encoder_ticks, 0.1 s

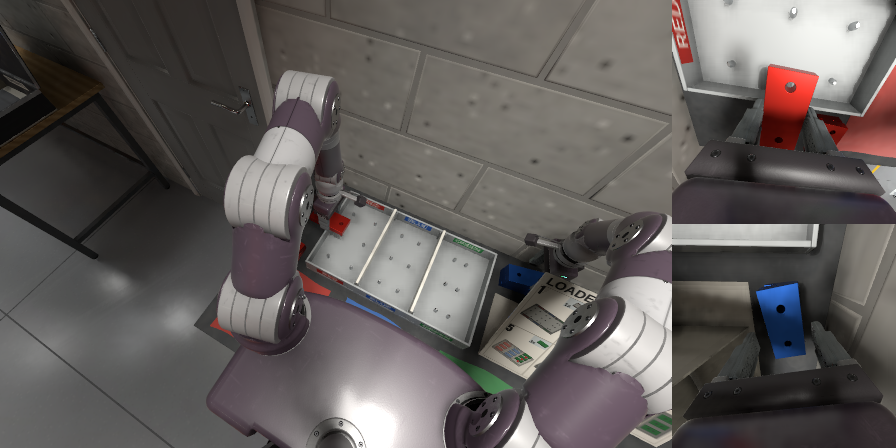R joints 15 59 20 65 1 35 63, 531 -314 90, 0 1 -100, 98 19 0, 74. L joints 14 38 34 93 -1 14 76, 412 275 100, 0 0 -100, -100 2 0, 54. Torso joints 836. Base. Camera 3 32 876, 44 24 -86, 48 -88 0
2220,2724,2276,2788,2056,2451,2766,74,2205,2483,2439,3108,2040,2210,2909,54,836,0,0,2048

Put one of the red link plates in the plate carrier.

2221,2724,2276,2787,2057,2452,2765,74,2136,2521,2407,3050,2034,2256,2988,44,836,0,0,2048
